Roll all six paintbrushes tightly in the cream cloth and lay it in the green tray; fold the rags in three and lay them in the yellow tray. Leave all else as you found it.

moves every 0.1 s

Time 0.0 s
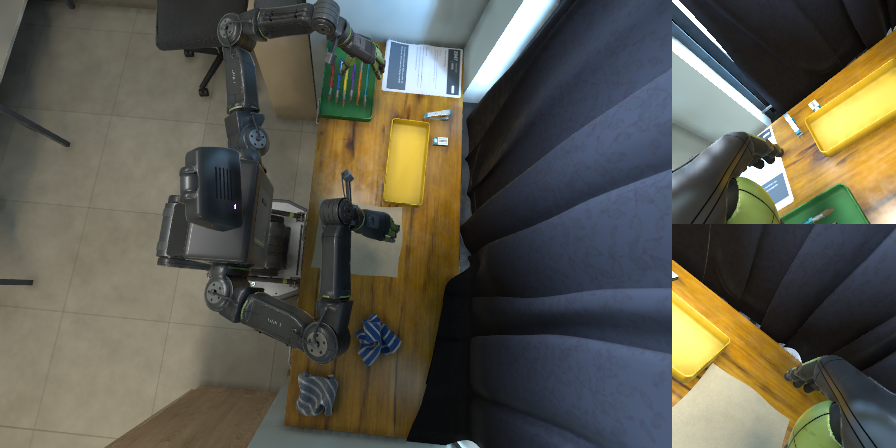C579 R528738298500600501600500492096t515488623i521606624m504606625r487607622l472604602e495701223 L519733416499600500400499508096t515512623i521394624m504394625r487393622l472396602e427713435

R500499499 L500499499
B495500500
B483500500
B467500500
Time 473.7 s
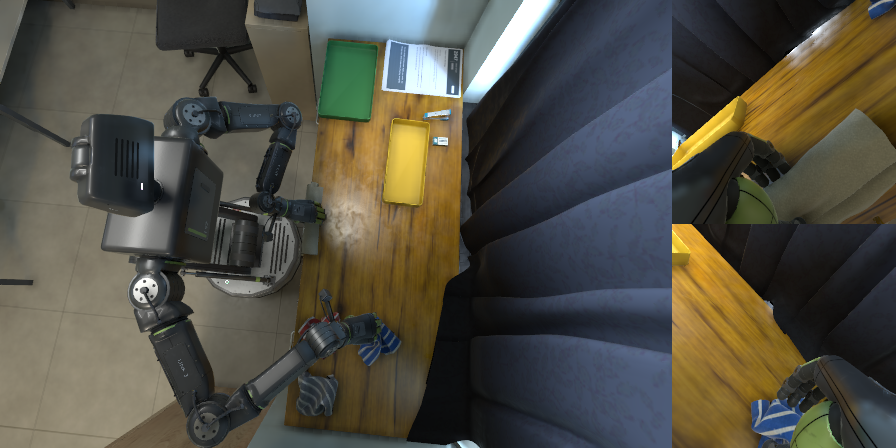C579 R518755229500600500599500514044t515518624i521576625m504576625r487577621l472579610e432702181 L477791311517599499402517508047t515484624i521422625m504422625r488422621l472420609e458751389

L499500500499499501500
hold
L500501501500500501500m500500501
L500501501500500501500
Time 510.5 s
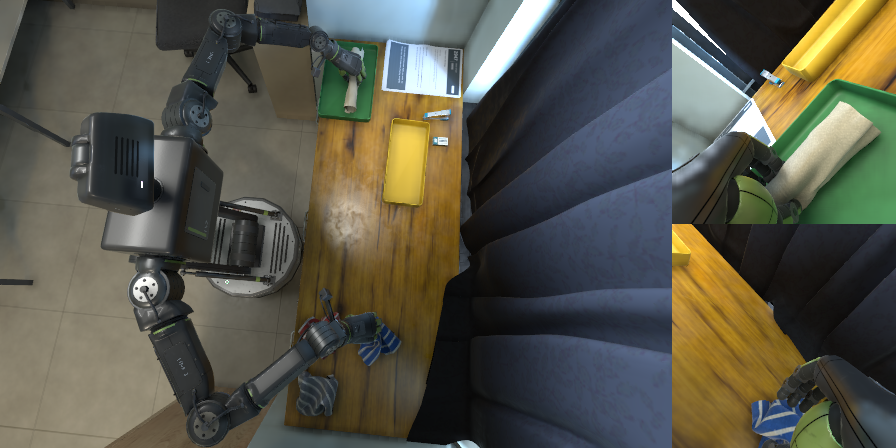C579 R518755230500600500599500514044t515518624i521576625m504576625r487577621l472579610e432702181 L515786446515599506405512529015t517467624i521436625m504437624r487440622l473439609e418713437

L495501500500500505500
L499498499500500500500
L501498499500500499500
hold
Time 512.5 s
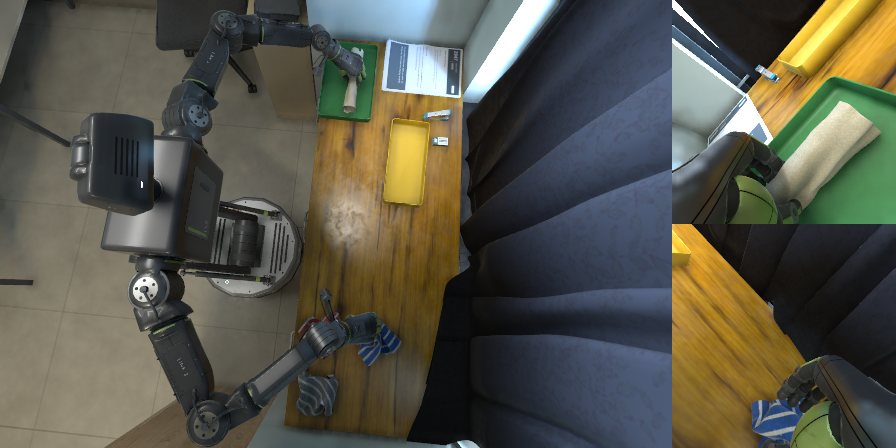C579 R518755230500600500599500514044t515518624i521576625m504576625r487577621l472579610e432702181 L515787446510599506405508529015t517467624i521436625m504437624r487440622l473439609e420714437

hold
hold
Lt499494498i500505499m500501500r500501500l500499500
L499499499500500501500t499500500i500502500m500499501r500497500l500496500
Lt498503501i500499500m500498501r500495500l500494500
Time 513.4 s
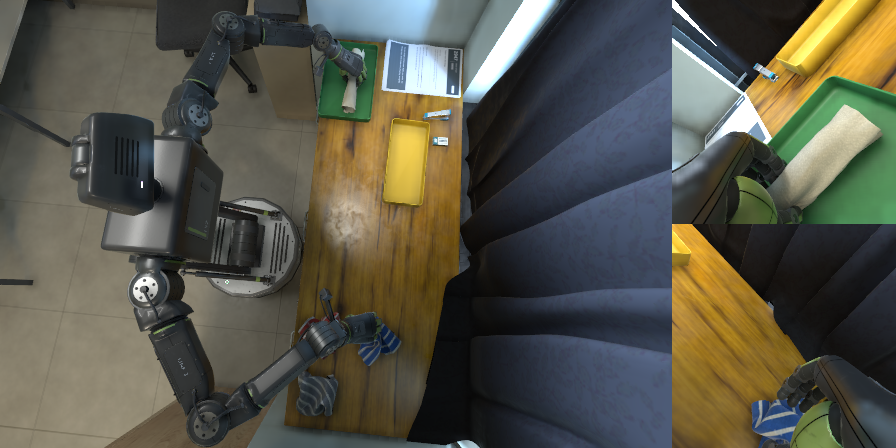C579 R518755230500600500599500514044t515518624i521576625m504576625r487577621l472579610e432702181 L515787446509599506405506529024t515473625i521434625m504434626r487433621l473432609e420714437

Lt500501500i500498500m500498500r500498500l500497500
Ll500498500
Lt500501500i500498500m500498500r500498500l500498500
L500498499
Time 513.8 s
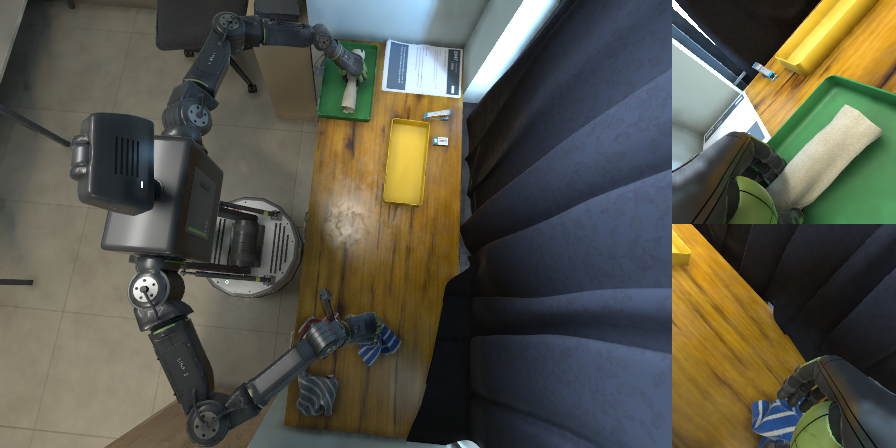C579 R518755230500600500599500514044t515518624i521576625m504576625r487577621l472579610e432702181 L515787446508600506405505529028t515475625i521432625m504432626r487431621l473429609e420714437

L500498499501500501500t500502500i500498500m500497500r500498500l500498500
Lr500498500
Lt500503500i500497500m500497500r500497500l500497500
Li500498500
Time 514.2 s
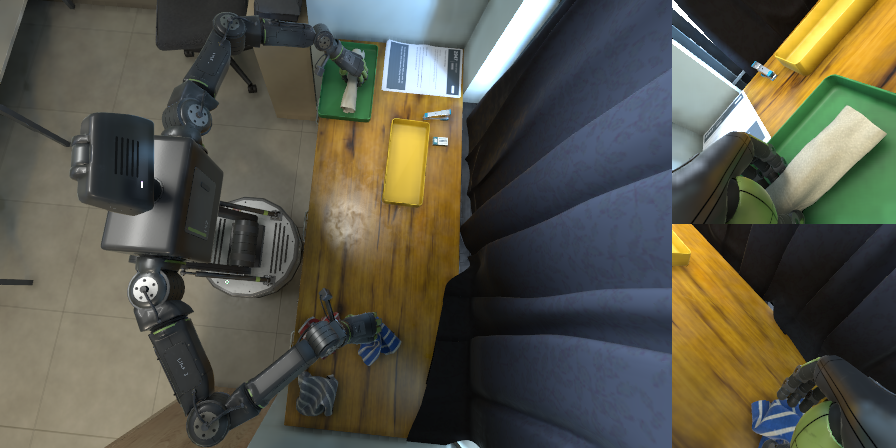C579 R518755230500600500599500514044t515518624i521576625m504576625r487577621l472579610e432702181 L515787446507600507404504529033t515477625i521429625m504429626r487429622l473427609e421714437

Lt500503500i500497500m500498500r500498500l500497500
L499499499500500501500
Lt500502500i500498500m500498500r500498500l500498500
hold
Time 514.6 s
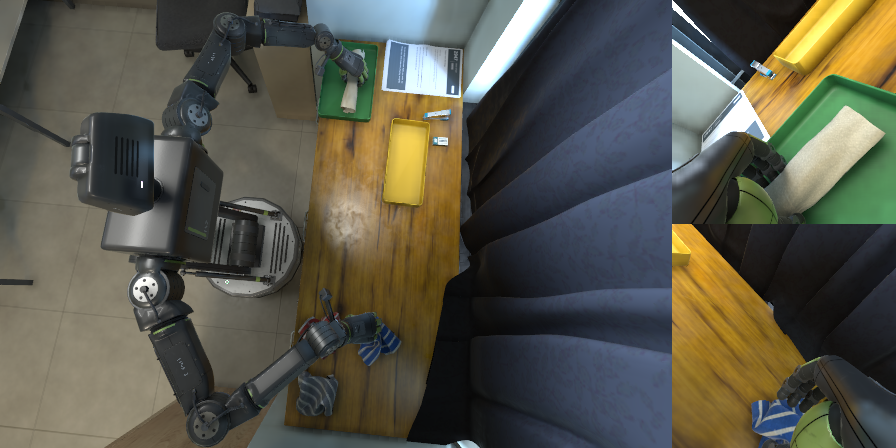C579 R518755230500600500599500514044t515518624i521576625m504576625r487577621l472579610e432702181 L515787446506600507404503529038t515480625i521426625m504427626r487426622l473424609e421715437

Lt500502500i500498500m500498500r500497500l500498500
Lm500498500
L500498499500500501500t500503500i500498500m500497500r500497500l500497500
Li500498500
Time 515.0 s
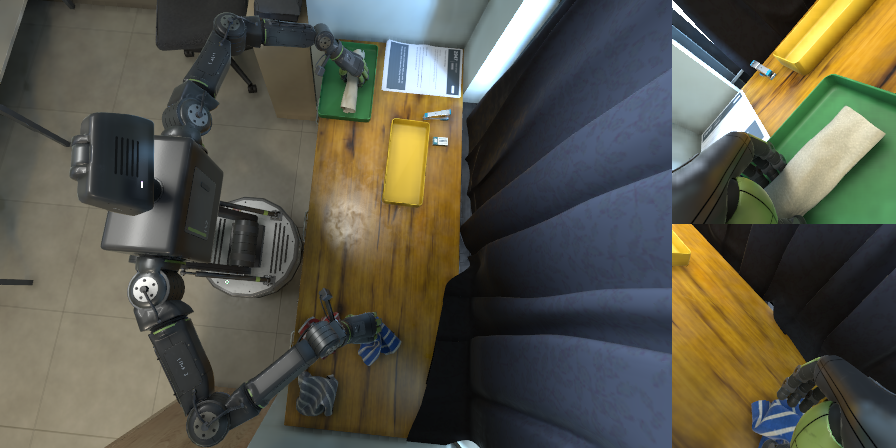C579 R518755230500600500599500514044t515518624i521576625m504576625r487577621l472579610e432702181 L515787446505600507404503529043t514482625i521424626m504424626r487423622l473422609e421715436

L499499499t501503500i500497500m500498500r500498500l500497500
Li500498500
L499499500t500502500i500498500m500498500r500498500l500498500
L499498500500500501500
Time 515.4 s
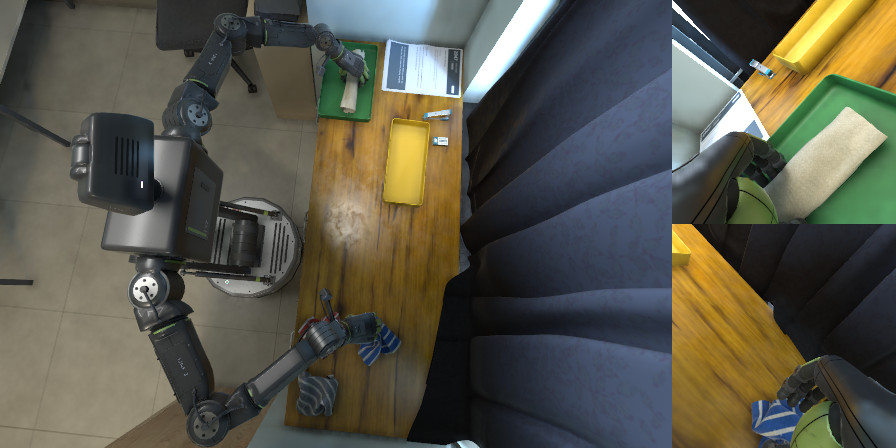C579 R518755230500600500599500514044t515518624i521576625m504576625r487577621l472579610e432702181 L515787446505600507404502529048t515485625i521422626m504422626r487421622l473419609e422715436

Lt500502500i500498500m500498500r500498500l500498500
hold
L500499499t500502500m500499500r500498500
Li500499500
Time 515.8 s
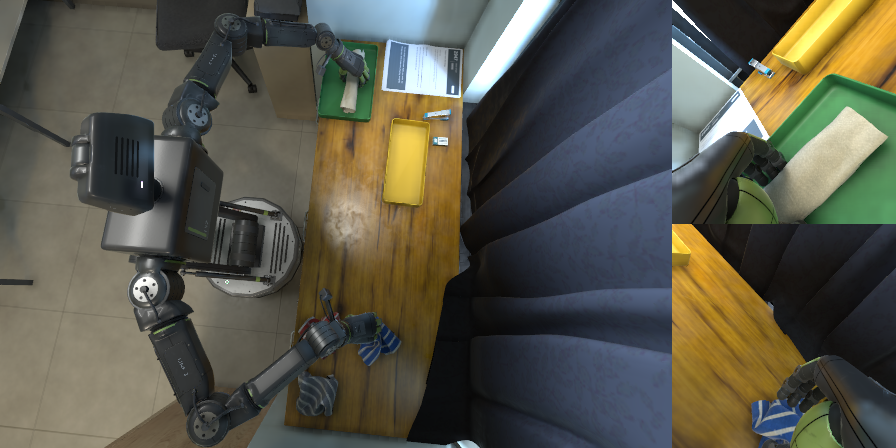C579 R518755230500600500599500514044t515518624i521576625m504576625r487577621l472579610e432702181 L515787446504600507404501529052t515487625i521420625m504420626r487419622l472417609e422715436

hold
hold
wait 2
L499495500t500502500i500498500m500498500r500498500l500498500
L499491500t500504500i500495500m500495500r500496500l500497500
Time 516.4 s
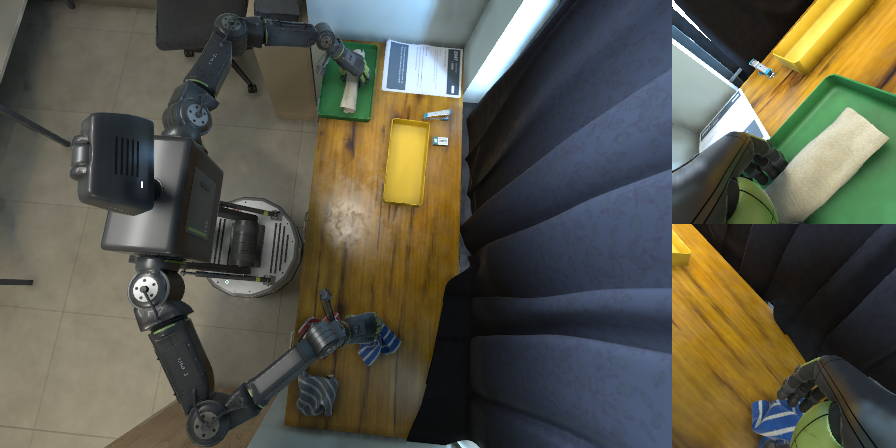C579 R518755230500600500599500514044t515518624i521576625m504576625r487577621l472579610e432702181 L515786446504600507404502529055t515488625i521418626m504419626r487417622l472415609e422715436

L499486499
L499482497l500497500
L499477496499500501500
L500474496498500502500
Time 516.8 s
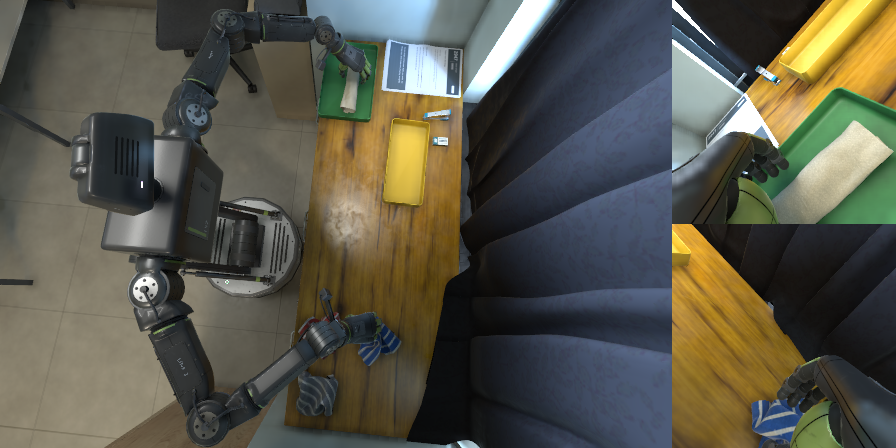C579 R518755230500600500599500514044t515518624i521576625m504576625r487577621l472579610e432702181 L515780445503600506404501529061t515491625i521415625m504415626r487415622l472412609e421712437

L500474494
L500475491498500501500t500499500m500501500l500501500
L499478486t500500499i500501500l500499499
L499481481499500501500i500501500r500501500l500502500
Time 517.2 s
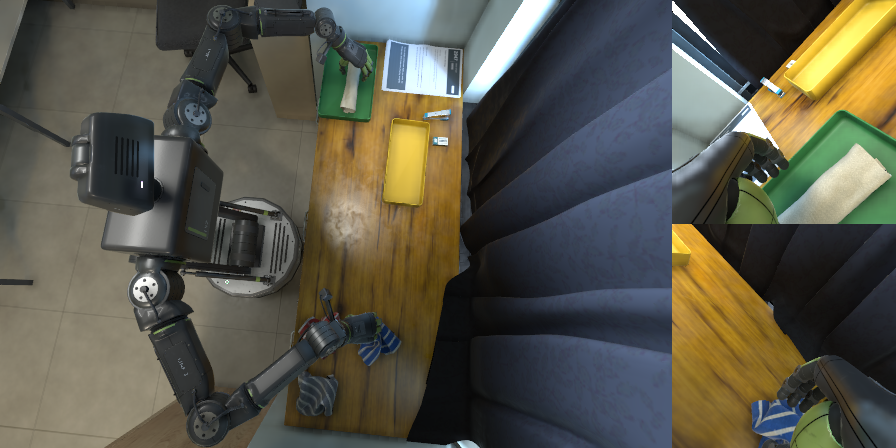C579 R518755230500600500599500514044t515518624i521576625m504576625r487577621l472579610e432702181 L516769441501600503404500529060t515491624i521415625m504416626r487415622l472412609e420709438

L498485477t500495500i500503500m500502500
L498487476t500499501i499500500m500501500r500502500
L498488476499499500500t500494500i500502500m500502499l500501500
L498488476t500499500i500501500m500501500r500502500l500502500
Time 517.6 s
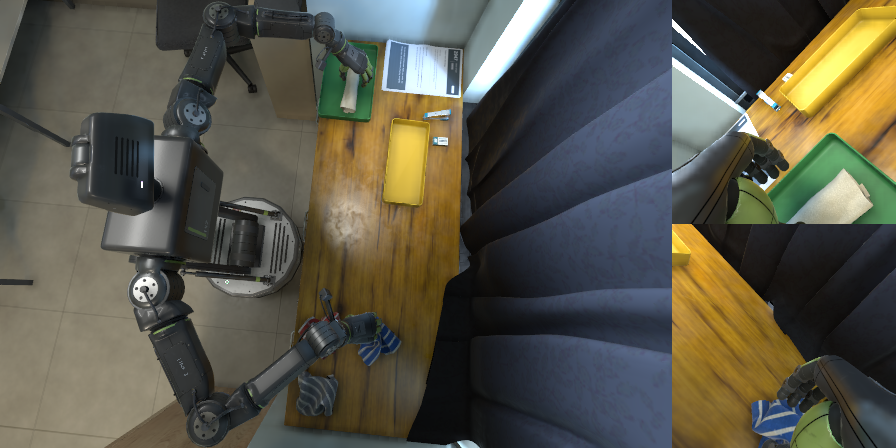C579 R518755230500600500599500514044t515518624i521576625m504576625r487577621l472579610e432702181 L515764431500600502404500529054t515487625i521417625m504418625r487416622l472414609e418707438

L497489476t500495500i500503500m500501500
L497489476499500500500t500501500i500501500r500502500
L497488476i500501500m500501500l500501500
L498488476t500501500r500502500l500501500
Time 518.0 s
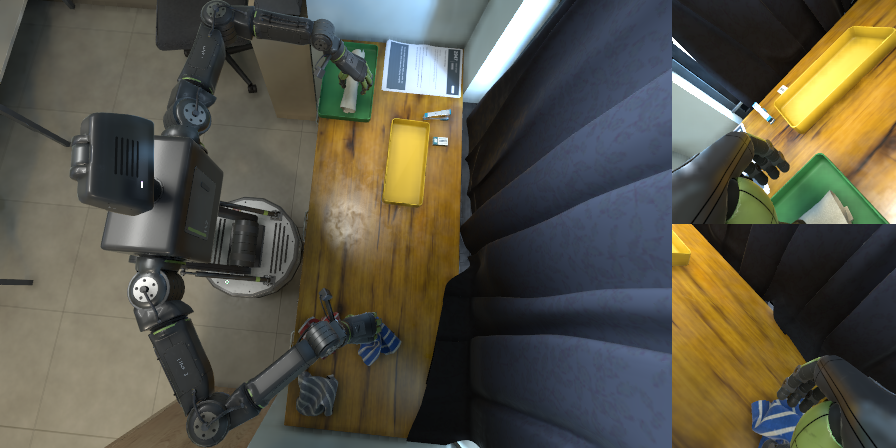C579 R518755230500600500599500514044t515518624i521576625m504576625r487577621l472579610e432702181 L514760420500600502404500528053t515487624i521418626m504418625r487418622l472416609e417706438

L498488476499500500500i500502500m500502500
L498489477i500501500m500501500l500501500
L498490479t500495500i500503500m500502500
L498491482499499501500t500499500i500501500m500501500l500501500
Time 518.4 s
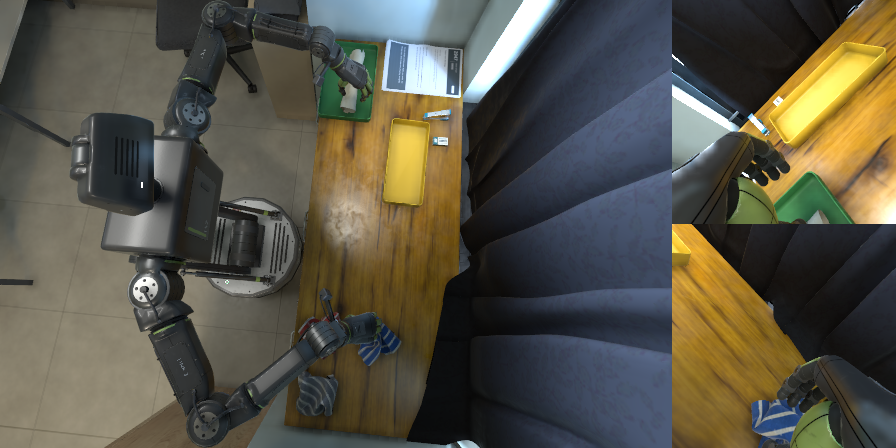C579 R518755230500600500599500514044t515518624i521576625m504576625r487577621l472579610e432702181 L514756412500600501404500528050t515485625i521420626m504420625r487419622l472418609e418706438

L498493487
L498495491500500500500t500502500
hold
L499498498
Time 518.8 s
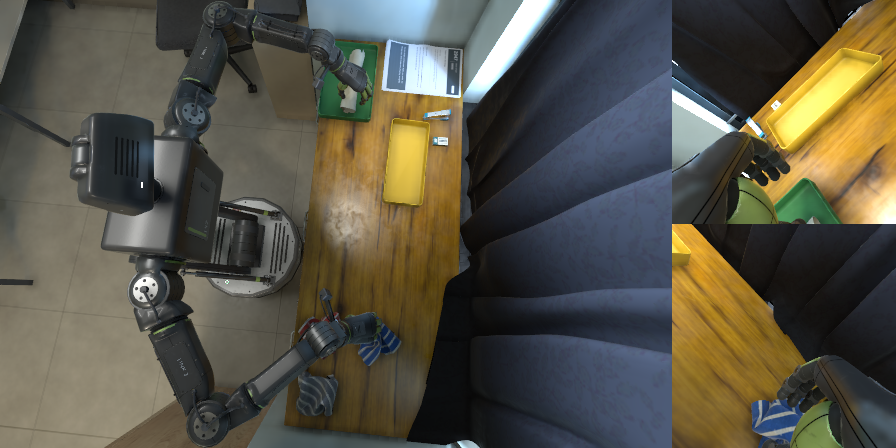C579 R518755230500600500599500514044t515518624i521576625m504576625r487577621l472579610e432702181 L514754408499600500404499528050t515485625i521421626m504420625r487419622l472418609e419707438

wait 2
B500501500
B504507500
B511517500
B518530500
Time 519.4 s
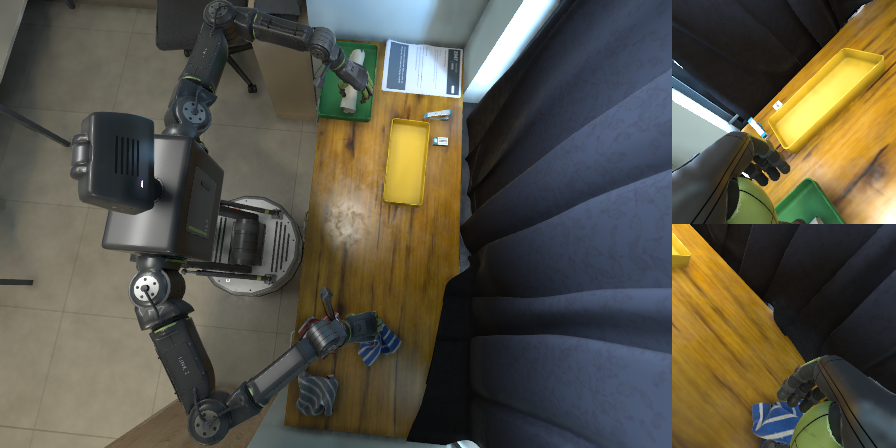C579 R520755231501600500599499514044t515518624i521576625m504576625r487577621l472579610e434702184 L515753410500600501404500528050t515485625i521421626m504420625r487419622l472418609e421707441

B524541500
B528548500
B530552500
B530552500
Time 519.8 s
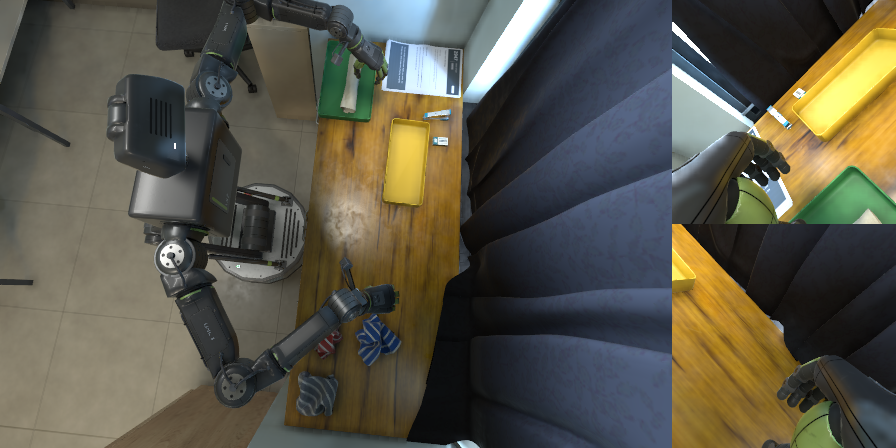C579 R533755252500600500599500514044t515518624i521576625m504576625r487577621l472579610e447702203 L529755430499600500404499528050t515485625i521421626m504420625r487419622l472418609e434707460

B528548500
B525541500
B519531500
B511519500
